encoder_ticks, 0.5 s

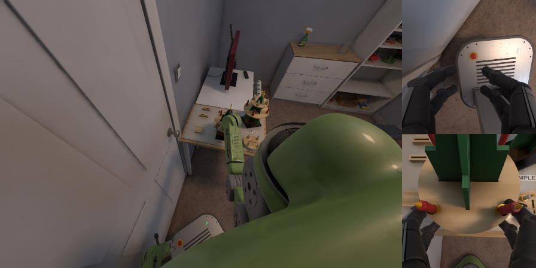R joints 32 -16 50 69 19 -84 125, 503 -490 919, 40 -35 -85, -67 -74 -1, 122, tips 18 -73 147, 18 65 147, -18 58 147, -18 -59 147. L joints -3 -35 33 33 18 -33 87, 155 173 550, 5 -8 -100, -11 -99 8, 39, tips 18 28 147, 18 -28 147, -18 -28 147, -18 28 147. Torso joints 800. Base. Head -31 53. Camera 95 -39 1638, 51 -31 -80, -52 -86 0
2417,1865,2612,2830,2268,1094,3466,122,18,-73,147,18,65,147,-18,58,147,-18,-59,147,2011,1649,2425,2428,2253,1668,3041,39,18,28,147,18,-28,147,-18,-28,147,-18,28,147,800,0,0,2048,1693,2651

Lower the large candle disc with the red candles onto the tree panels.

2417,1863,2614,2832,2269,1093,3466,126,19,-76,147,18,68,147,-18,61,148,-18,-62,148,2011,1649,2425,2428,2253,1668,3041,40,18,28,147,18,-28,147,-18,-28,147,-18,28,147,800,0,0,2048,1695,2652
